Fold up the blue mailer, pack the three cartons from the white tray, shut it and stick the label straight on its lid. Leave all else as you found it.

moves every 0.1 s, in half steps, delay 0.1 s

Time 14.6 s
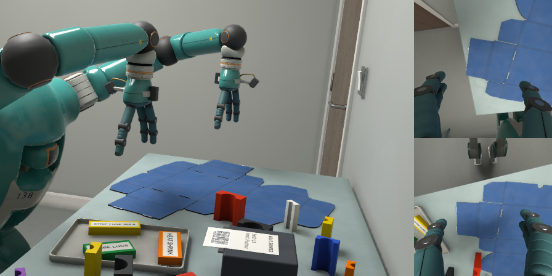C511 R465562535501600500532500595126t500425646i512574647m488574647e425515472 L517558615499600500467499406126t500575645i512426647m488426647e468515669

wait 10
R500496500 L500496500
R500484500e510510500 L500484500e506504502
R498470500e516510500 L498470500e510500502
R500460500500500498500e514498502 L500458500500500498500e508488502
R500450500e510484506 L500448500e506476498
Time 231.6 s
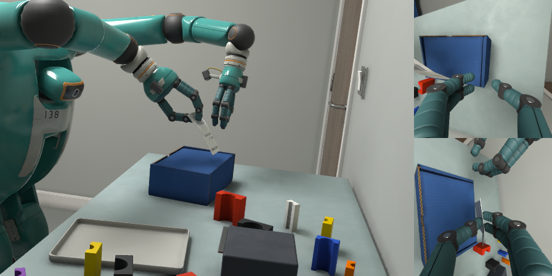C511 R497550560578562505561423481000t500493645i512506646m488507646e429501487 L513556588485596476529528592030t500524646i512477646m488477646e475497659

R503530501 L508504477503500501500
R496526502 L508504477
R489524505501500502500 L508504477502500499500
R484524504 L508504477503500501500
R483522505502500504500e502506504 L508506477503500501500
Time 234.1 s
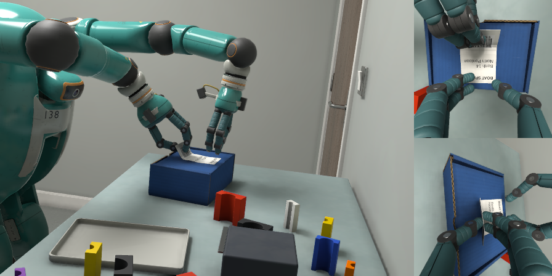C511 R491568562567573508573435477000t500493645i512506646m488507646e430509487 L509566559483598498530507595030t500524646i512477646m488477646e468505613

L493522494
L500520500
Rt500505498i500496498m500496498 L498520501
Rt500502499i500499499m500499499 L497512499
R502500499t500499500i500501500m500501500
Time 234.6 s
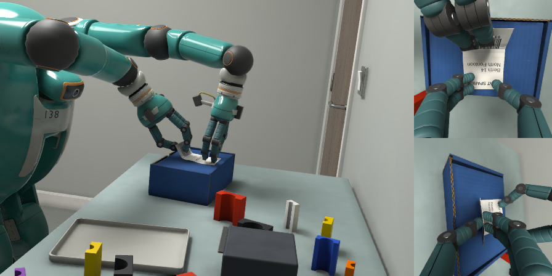C511 R491567562568573508573435477000t500493645i512506646m488507646e429509487 L508570558483599499529506595030t500524645i512477646m488477646e467507613

Rt500497500i500502500m500502500 Lm500500501
Ri500502500m500502500
hold
Rt500496500i500504500m500503500 L499510498500500500500
R503498501t500496500
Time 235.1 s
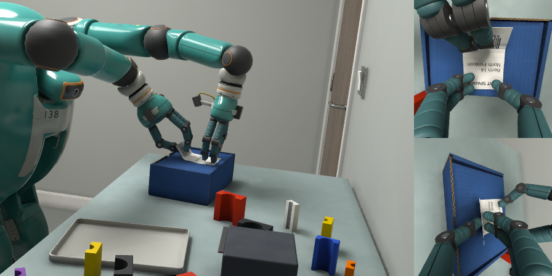C511 R491568562567573508573436477001t500491645i512508646m488509646e429509487 L508570558483599500530505595030t500524645i512477646m488477646e467507613

Rt500494500i500505500m500503500
R503498501t500493500i500505500m500505500
R503498501t500493501
Rt500494501
R503498501i500502500
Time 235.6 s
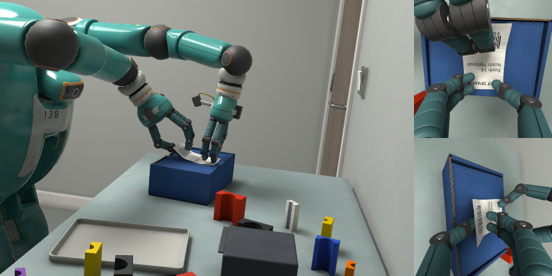C511 R491567562567573508573436477015t500482645i512514646m488515646e430509487 L508570558483599500530505595030t500524645i512477646m488477646e467507613

Rm500501501 Lm500499501
Rt500499501
hold
Rt500500501
Rt500501501
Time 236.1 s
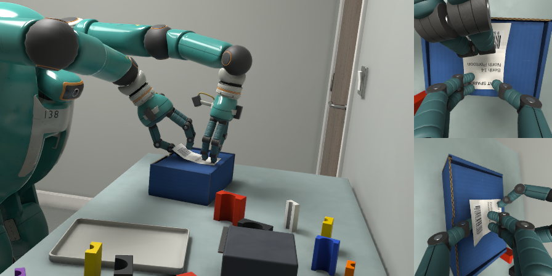C511 R491567562567573508573435477019t500480646i512516646m488516647e430509487 L508570558483599500530505595030t500524645i512477646m488478647e467507613

Rt500502500
L498512501501500502500m500498501
Rt500502500 L491512504502500504500
Rt500502500 L483514505501500508500
R498500501 L477514508502500510500t500500501
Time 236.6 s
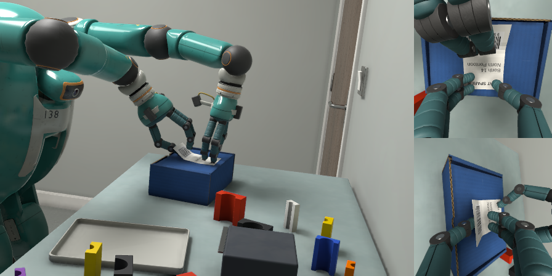C511 R491567562567573508573435477017t500482646i512516646m488516647e430508487 L507570558483599500530505595030t500524645i512477646m488477646e468507613

R494500502t500501499 L475514508
R492500501 L481514506502502506500
R492500501 Lt500502501
R492500501 L494514502502500504500m500497501
R490500502t500499500 Lt500503501
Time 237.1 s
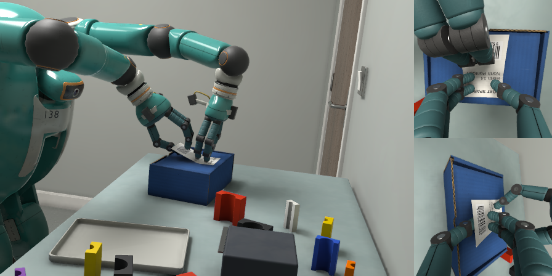C511 R490567562568573508573435477015t500484645i512516646m488516647e430509487 L504570559479598501530505595028t500522645i512477646m488478646e469507616

R489500505
R487500505t500498500 Lt500504501
R487498505e501490502
R484498504 Lt500504501m500496502
R481496506 Lt500504501
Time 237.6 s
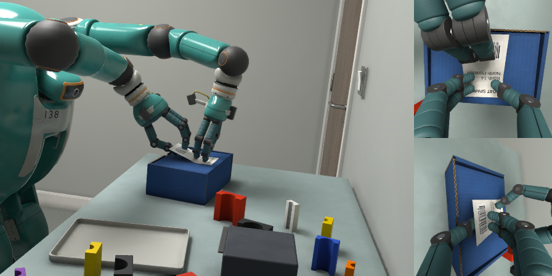C511 R487567563568573508573435477016t500483645i512516646m488516647e430508488 L503570559478598501530505595028t500523645i512477646m488478646e469507616

R482498503 Lt500505501
R481498506t500501500
R481498506
R486500504 Lt500505501m500495502
hold
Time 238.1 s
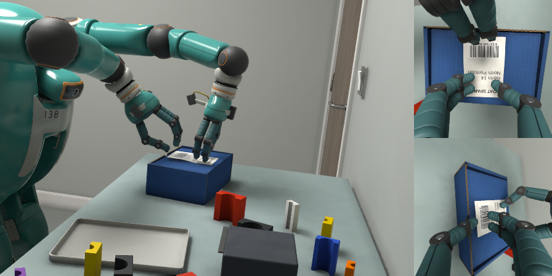C511 R482566565568573508573435477016t500483645i512516646m488516647e430508488 L503570559478598501530506595029t500523645i512477646m488478646e469507616

hold
Lm500494502
R501500497t500498500i500502501m500502500 L501514502t500505502m500494503
R485492476 L492514506501500497500
R469484448501500502500t500496500i500503500m500503499 L478514509500500496500m500493503
R470478428501500506500t500489500i500511500m500511500e438466435 L466514512499500494500e518480553
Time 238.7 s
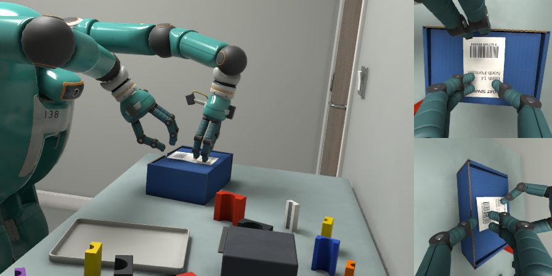C511 R478565559567574508573436477020t500481645i512518647m488518647e425507482 L502570560481598500530505595031t500525646i512477646m488477647e471505621

R482478421503500512500m500510500e427458435 L462514512498500490500t500504501e516476554
R496478413506500519500 L462514512496500484500e513474557
R504480407508500525500 L462516514493498479500e511472556
R510476405508500525500 L462516514493498479500t500502500m500499500
R512474406508500525500 L462514512493500483500t500501500
